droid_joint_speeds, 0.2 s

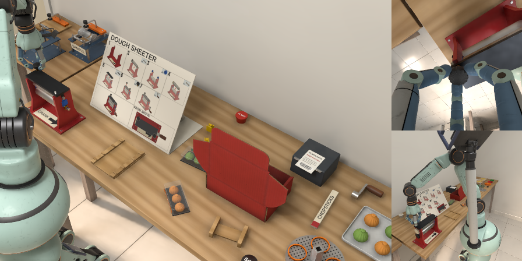R joints -42 12 111 -6 51 -158, 317 288 1034, 0 1 -100, -92 -40 -1, 22, tips 0 -17 146, 19 10 146, -16 10 146. Torso joints 282. Base. Camera -561 -1027 2076, 60 41 -69, 56 -83 0

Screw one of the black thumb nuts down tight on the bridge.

[0.00, 0.01, 0.00, 0.00, -0.01, 0.00, 0.95, 0.000, 0.000, 0.000, -0.005, -0.001, -0.005, 0.000, 0.000, 0.000, 0.000, 0.000, 0.000, 0.00]
